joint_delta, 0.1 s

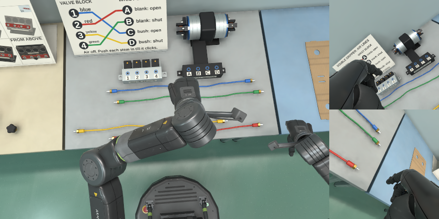R joints 68 79 -45 121 69 -100 37, 393 -414 975, -25 -21 -94, 96 -16 -22, 72, tips 15 -12 123, 15 105 124, 6 44 74, -10 40 67, -22 39 59. L joints 115 3 -55 73 61 -115 58, 504 -22 1230, 0 0 -100, -100 0 0, 71, tips 15 12 123, 15 -104 124, 6 -44 74, -10 -40 67, -22 -39 60. Torso joints 237. Base. Camera 322 61 1949, 22 -2 -98, -7 -100 0

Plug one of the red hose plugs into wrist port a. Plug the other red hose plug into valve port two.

R571438378513414472515501t500500500i500500501m500500500r500500500l500500500 L499500500501500500501501t500500500i501498500m500500500r500500500l500500500 T501 B500500500
